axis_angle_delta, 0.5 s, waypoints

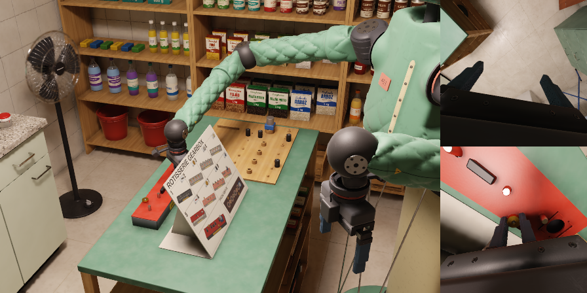R 780 -384 60, 0 0 -100, 22 -98 0, 22. L 694 581 486, 0 0 -100, 0 100 0, 110. Base. Camera 1138 1199 1135, -27 -82 -50, -94 33 -3

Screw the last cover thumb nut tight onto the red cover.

right position: 0.0 0.1 -0.1; rotation: 0.00 -0.01 -1.00 64.4; gripper: 0.0
left position: 0.0 0.0 0.0; rotation: 0.63 0.78 0.04 0.1
base: 0.0 0.0 0.0
